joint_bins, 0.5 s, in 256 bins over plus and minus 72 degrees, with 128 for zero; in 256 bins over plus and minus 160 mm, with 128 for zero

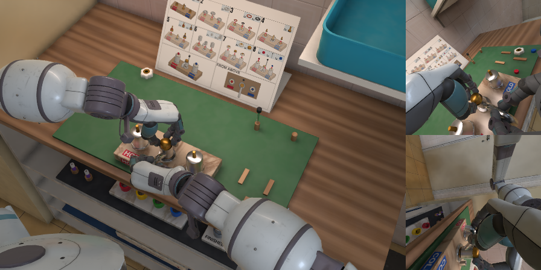R joints 128 25 -97 125 69 -19 -33, 520 266 109, 45 61 -65, -68 71 19, 7, tips 22 44 153, 29 75 155, 7 69 151. L joints 121 83 -77 137 68 -70 48, 592 313 110, 1 1 -100, -99 17 -1, 15, tips 14 -39 151, 35 -77 154, 8 -71 153. Torso joints 275. Base. Camera 237 -276 1043, 38 46 -80, 76 -65 -1

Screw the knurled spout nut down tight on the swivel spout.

106 120 147 135 85 91 167 0 129 136 124 128 126 127 128 127 128 128 129 128 128 130 130 124 0 131 128 129 127 133 127 128 131 128 128 128 128 128
